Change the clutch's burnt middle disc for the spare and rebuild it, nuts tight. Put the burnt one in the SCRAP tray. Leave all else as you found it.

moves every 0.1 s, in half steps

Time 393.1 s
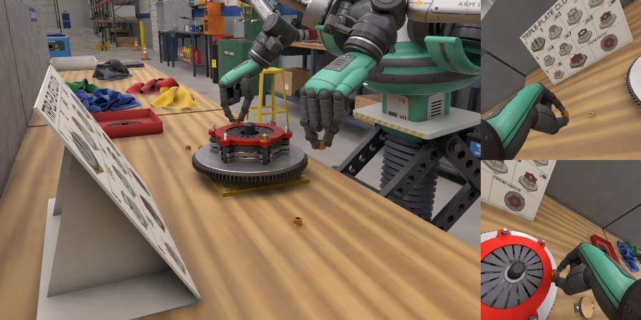C519 R499551496500600499400500506000t513536624i517557625m507545562r490543556l478542551e510473573 L535541409499600500584500554001t515465624i516442625m507455563r490457556l478458551e637497392

R503496496502552499500
R503498496500552500500
R503498496500552500500
R503498496502552499500t508514496i501486495e499504457
R503498496502550499500
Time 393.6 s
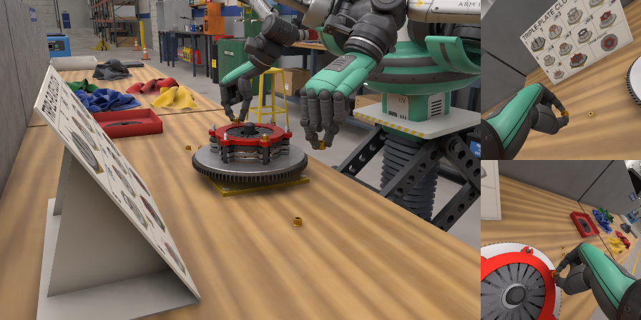C519 R499551496500600500414500551000t511536624i517557625m507545562r490543556l478542551e509474561 L535541409499600500584500554001t515465624i516442625m507455563r490457556l478458551e637497391

R501498497500538500500t509514495i501487495
R501498497500526500500t508511496i502489496
R501500497500518500500t508513496i502486495
R501500497500516500500t508514495
R499500498500518500500
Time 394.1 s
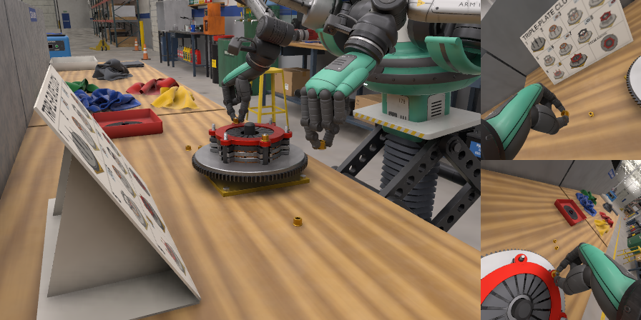C519 R500551496500600500430500571001t514536624i516558625m507545562r490543556l478542551e509475557 L535541409499600500584501554001t515465624i516442625m507455563r490457556l478458551e637497391

R498500496500520500500e502498487
R497498495500532500500e508486477
R495498496499544498500e510486472
R495498496500550500500e513484465
R496500497500548500500e512484473
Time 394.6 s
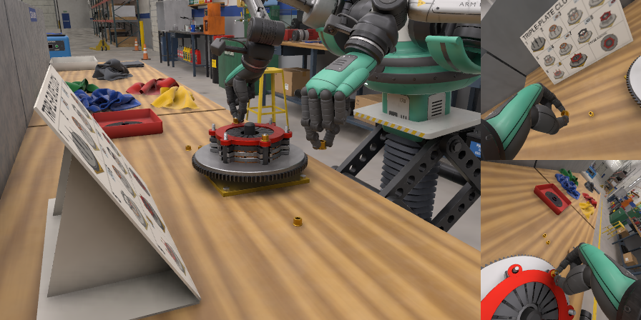C519 R500551496500600500456500590000t513537623i516557625m507545562r490543556l478542551e511473550 L535541409499600500584500554001t515465624i516442625m507455563r490457556l478458551e637497391

R495498496500532500500
hold
hold
hold
R499500498500500500500t508511497i502487495
